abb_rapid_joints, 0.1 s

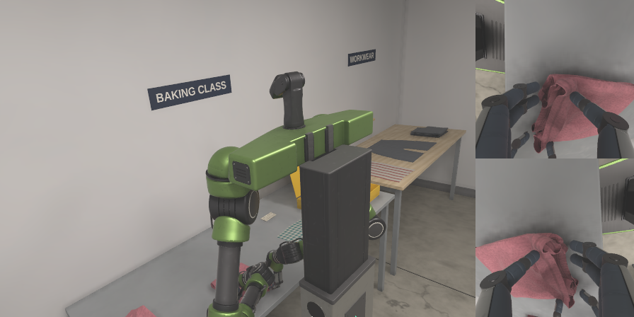R joints -58 -37 123 -52 -62 -92, 281 -80 44, 26 14 -95, -95 18 -24, 46, tips 0 -32 145, 12 31 147, -12 31 146. L joints -63 -34 121 -53 -69 -89, 279 62 43, 27 -13 -95, 95 21 24, 46, tips 0 32 146, 12 -31 147, -12 -31 147. Torso joints 684. Base. Camera -571 733 1040, 73 -61 -32, -66 -74 -10
T_ROB_R: MoveAbsJ [-58.5,-37.0,122.7,-52.0,-62.4,-92.4], vmax, fine, tool0;
T_ROB_R: g_MoveTo 45.9;
T_ROB_R: Set_thumb [0.0,-32.1,145.3];
T_ROB_R: Set_index [11.5,30.8,146.5];
T_ROB_R: Set_middle [-11.5,31.0,146.5];
T_ROB_L: MoveAbsJ [-63.5,-34.0,121.3,-53.1,-68.8,-89.4], vmax, fine, tool0;
T_ROB_L: g_MoveTo 46.1;
T_ROB_L: Set_thumb [0.0,32.3,145.8];
T_ROB_L: Set_index [11.5,-30.9,146.7];
T_ROB_L: Set_middle [-11.5,-31.0,146.6];
Set_torso [683.6];
Set_base [0.0,0.0,0.0];

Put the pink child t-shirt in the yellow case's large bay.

T_ROB_R: MoveAbsJ [-56.5,-36.1,121.4,-50.3,-61.0,-95.0], vmax, fine, tool0;
T_ROB_R: g_MoveTo 46.5;
T_ROB_R: Set_thumb [0.0,-32.5,145.3];
T_ROB_R: Set_index [11.5,30.5,146.4];
T_ROB_R: Set_middle [-11.5,31.4,146.4];
T_ROB_L: MoveAbsJ [-61.6,-33.4,119.8,-51.8,-67.1,-90.6], vmax, fine, tool0;
T_ROB_L: Set_index [11.5,-31.4,146.6];
T_ROB_L: Set_middle [-11.5,-30.5,146.5];
Set_base [-0.1,0.0,0.0];
